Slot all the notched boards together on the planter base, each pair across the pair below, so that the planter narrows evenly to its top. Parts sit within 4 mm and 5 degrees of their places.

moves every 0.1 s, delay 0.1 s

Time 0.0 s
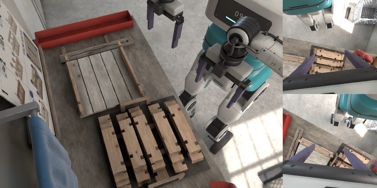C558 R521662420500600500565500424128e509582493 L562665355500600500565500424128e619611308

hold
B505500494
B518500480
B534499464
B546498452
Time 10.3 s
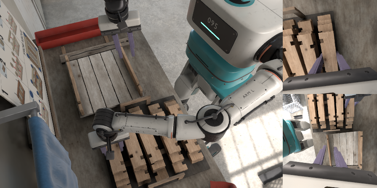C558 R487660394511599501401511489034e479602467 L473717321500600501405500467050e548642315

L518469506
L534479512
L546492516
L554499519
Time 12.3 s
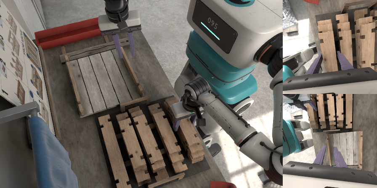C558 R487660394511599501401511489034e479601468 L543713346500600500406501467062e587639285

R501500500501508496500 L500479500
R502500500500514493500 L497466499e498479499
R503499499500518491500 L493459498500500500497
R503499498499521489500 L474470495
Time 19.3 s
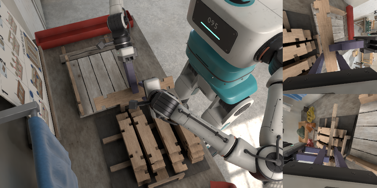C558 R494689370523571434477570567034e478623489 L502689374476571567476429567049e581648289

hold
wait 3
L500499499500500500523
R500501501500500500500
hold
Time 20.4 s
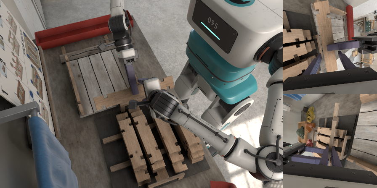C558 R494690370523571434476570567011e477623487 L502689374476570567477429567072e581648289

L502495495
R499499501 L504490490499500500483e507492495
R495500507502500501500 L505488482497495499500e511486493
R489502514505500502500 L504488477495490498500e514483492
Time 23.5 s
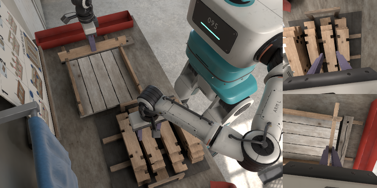C558 R443701441500600500464500593011e484618502 L507707333500600500406500465055e570636293

R499509500 L500509501
R500510500 L500511500
R500511500 L500511500
R500511500 L500510500e500501500
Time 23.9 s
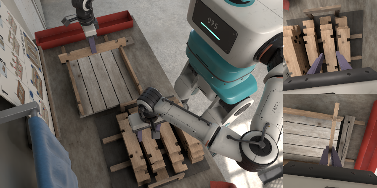C558 R442705441500600499464500593011e484619502 L506711333500600500407500464055e569637293

R500511500e499500498 L500508500
R500509500 L499505500
R500505500
hold
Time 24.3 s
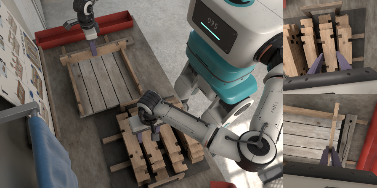C558 R443709441500600499464500593011e483620501 L506714333500600500407500465055e569638294

hold
L500505500
L500510500
L500511500
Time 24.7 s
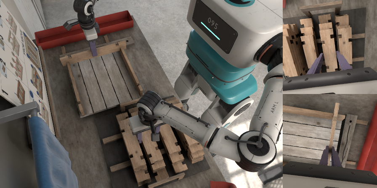C558 R443709441499600499464500593011e483620501 L506716333500600500407500464055e569639294

R500502500500500500523 L499509500500500501460
L500506500500500501460
L500502500500500500460
hold
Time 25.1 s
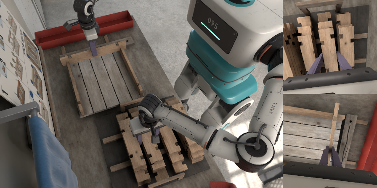C558 R443709441499600499464500593011e483620501 L506719333500600500407500465055e569640294

L500500500500500500460
L500500500500500500490
L500498499500500500490
R500498500 L500491500500500500490
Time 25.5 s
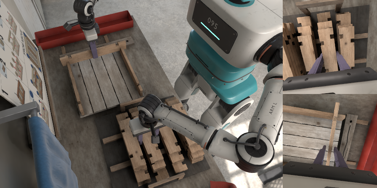C558 R442710441499600499464500593034e483620501 L506719333500600500407500464050e569640294

R500496500 L499480500
R500494500 L497469499
R500493501 L492464497
R500493500 L475475491
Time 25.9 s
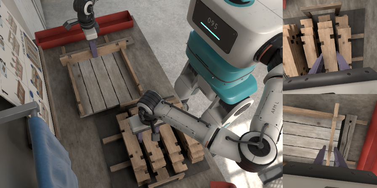C558 R442709441499600499464500593034e484619501 L506712333500600500407500464050e569637293

R501492500 L457490485500501500500
R500492500 L447498481e467496525
R500492500 L446500480499501501500
R500491500 L451504482
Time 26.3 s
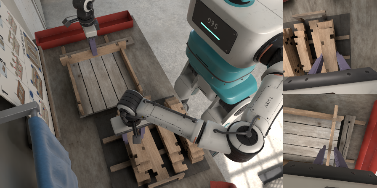C558 R443705441499600499464500593034e484619502 L487705326501600501406501465050e556634304

R500491500 L460510486499501501500
R500492500 L476520491
R500493500 L491527496
R501493500 L499530499
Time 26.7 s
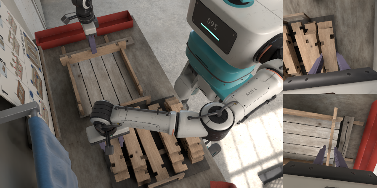C558 R442701441499600499464500593034e485618502 L473709322501600501406501466050e547637314

R501494500 L501527500
R500496500 L500520500
R500497500 L500513500500500500510
R500498500 L500505500500500500506
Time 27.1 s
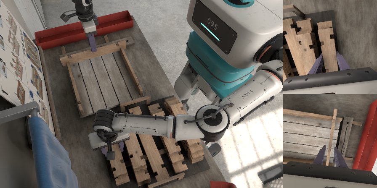C558 R443699441499600499464500593034e485617502 L473721321500600500406500467050e547643315

hold
hold
L500499500
L500491500e502492498
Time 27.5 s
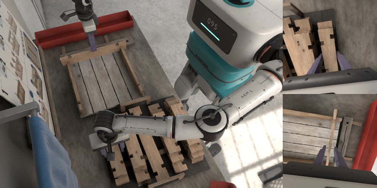C558 R443698441499600499464500593034e485617503 L473722321500600500406500467056e547644316

L500481500e502487496
L500471500e503483495
L503466501500500500507
L517471505
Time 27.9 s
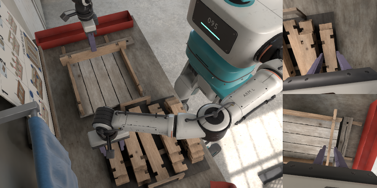C558 R443698441499600499464500593034e485617502 L473715321500600500406500467056e548639314

L532483511
L536492512
L532498511
L523502508
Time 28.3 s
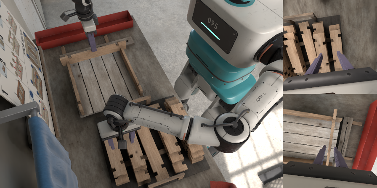C558 R443698441499600499464500593034e485617502 L484706325499600499406499467063e556635303

L514505505
L507504503
hold
hold
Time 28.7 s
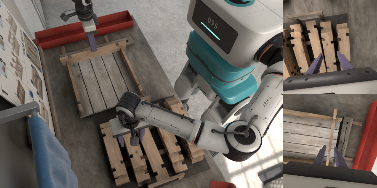C558 R443698441499600499464500593034e485617502 L491707327500600500406499466063e561636299

hold
hold
L500508500500501500500e500499500
L501516500
L500520500
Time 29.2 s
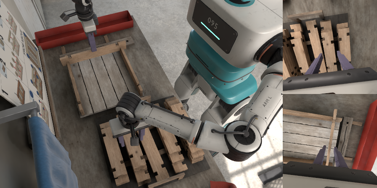C558 R443698441499600499464500593034e485617502 L491708327500600500406500467063e561635300

L500521500
L500520500
L500516500500500500460
L500509500500500500460
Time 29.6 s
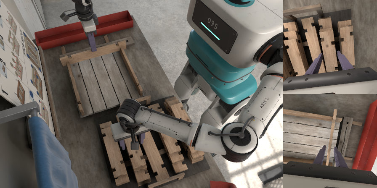C558 R443698441499600499464500593034e485617502 L491717327500600500406500467063e561640300

L500503500500501500460
L500500500
L500500500500500500490
L500500500500500500490
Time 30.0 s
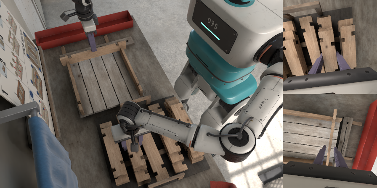C558 R443698441499600499464500593034e485617502 L491719327500600500405500468050e560641300

L500498500500500500490
L500491500
L498483500
L491478497
L481477494
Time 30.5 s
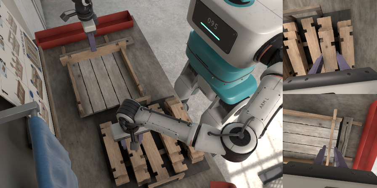C558 R443698441499600499464500593034e485617502 L491715327500600500405500468050e560639300

L469484491
L463495489
L469503490
L479507492
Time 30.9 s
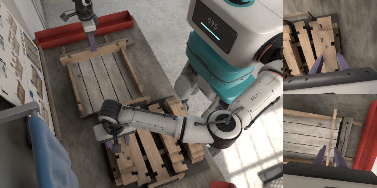C558 R443698441499600499464500593034e485617502 L478710323501600501405502468050e552637308

L489508495
L496508498499500501512
L500505500
hold
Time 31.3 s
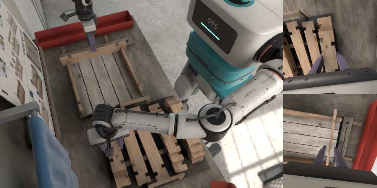C558 R443698441499600499464500593034e485617502 L474713322500600500405500468050e548639314

hold
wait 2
L500499500
L500490500
L500479500500500500495e502485497
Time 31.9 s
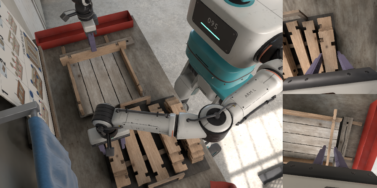C558 R443698441499600499464500593034e485617502 L474713322500600500405500468062e548639313

L502468501
L506464504
L521475513
L537491523501499500500
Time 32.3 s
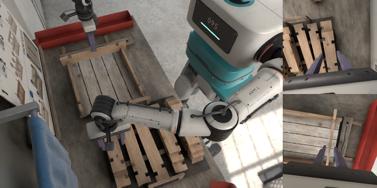C558 R443698441499600499464500593034e485617502 L475701322500600499405500468057e549632311

L546500529501498500500
L548502530e523499478
L545504529500499499500e520498483
L540507526
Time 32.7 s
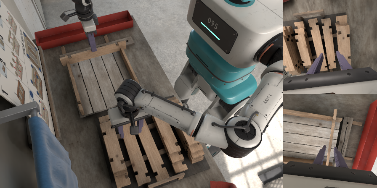C558 R443698441499600499464501593034e485617502 L495699335499600499406498466057e562631298

L526516517501499498500
L510525507
L502525502
L500519500
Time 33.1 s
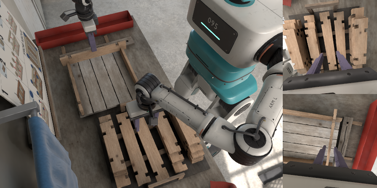C558 R443698441499600499464500593034e485617502 L504705341499600499406499465057e565634296

L500510500
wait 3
L500500500
hold
hold
L500508500
